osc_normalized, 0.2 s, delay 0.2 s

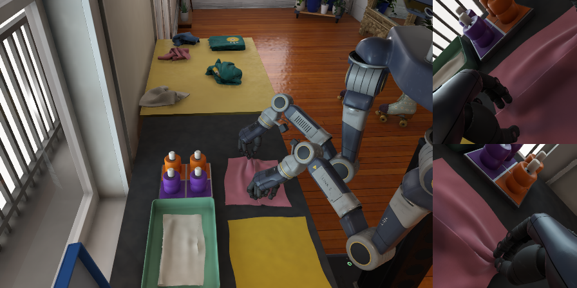R 407 -294 41, 0 -1 -100, 99 16 0, 0, tips 16 39 123, 24 50 125, 7 51 124, -11 43 56, -22 42 51. L 384 -98 21, 3 -1 -100, -99 14 -3, 34, tips 15 -21 124, 24 -70 125, 6 -70 125, -10 -40 66, -21 -39 60. Base. Camera 579 713 848, -4 -80 -60, -100 5 0

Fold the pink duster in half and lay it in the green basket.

[0.000, 0.000, 0.000, 0.000, 0.000, 0.000, 1.00, 0.000, 0.000, 0.000, 0.000, 0.000, 0.000, 0.000, 0.000, 0.000, 0.000, 0.000, 0.000, 0.000, 0.000, 0.000, 0.003, -0.004, -0.008, 0.000, 0.000, 0.000, 0.34, 0.001, -0.009, 0.001, 0.000, 0.000, 0.000, -0.002, -0.012, 0.001, 0.000, 0.000, 0.000, 0.000, -0.007, 0.004, 0.000, 0.000, 0.000]
